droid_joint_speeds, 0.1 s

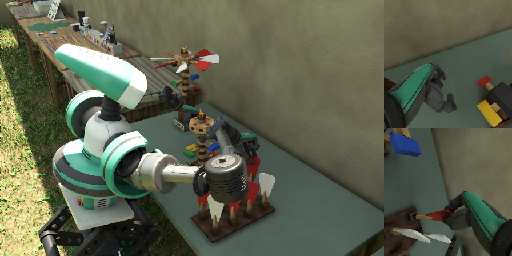R joints 140 65 -123 132 -127 65 -141, 524 -220 924, 29 -41 -87, 87 49 6, 0, tips 15 38 124, 23 52 126, 6 52 125, -10 41 57, -22 41 52. L joints 54 64 -38 121 63 -63 56, 536 169 874, 0 -42 -91, -100 0 0, 25, tips 16 -19 107, 16 -75 108, 6 -44 74, -10 -41 66, -21 -40 59. Torso joints 159. Base. Camera -198 -976 1629, 46 75 -48, 84 -54 -3

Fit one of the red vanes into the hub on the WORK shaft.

[0.14, -0.12, 0.30, -0.44, 1.26, 0.06, -0.17, 1.00, 0.000, 0.000, 0.000, 0.000, 0.000, 0.000, 0.000, 0.000, 0.000, 0.000, 0.017, -0.003, 0.000, 0.000, 0.000, 0.00, 0.00, 0.00, -0.01, 0.00, 0.00, -0.01, 0.74, 0.000, 0.000, 0.000, 0.000, 0.000, 0.000, 0.000, 0.000, 0.000, 0.000, 0.000, 0.000, 0.000, 0.000, 0.000, 0.000, 0.000, 0.000, 0.00]
